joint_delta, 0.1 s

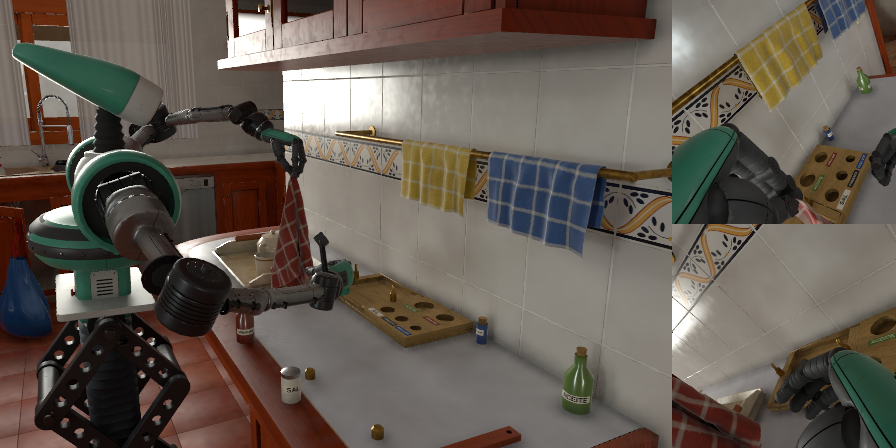R joints 18 71 -38 109 161 -26 -17, 450 -150 175, -8 98 -18, 100 8 -2, 46, tips 15 16 124, 21 77 125, 4 78 125, -13 78 122, -27 80 109. L joints 129 53 -105 116 102 -41 29, 456 31 379, 9 -32 -94, -74 61 -28, 0, tips 15 -46 123, 22 -52 126, 5 -48 125, -12 -47 122, -28 -49 109. Torso joints 334. Base. Camera -86 -1313 591, 43 87 -23, 90 -45 -1

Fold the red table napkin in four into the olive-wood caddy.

R501500500500500500500500t500500500i500500500m500499500r500500500l500500500 L498488510491513478443501t506465478i497525488m500510494r500499500l500499500 B500500500
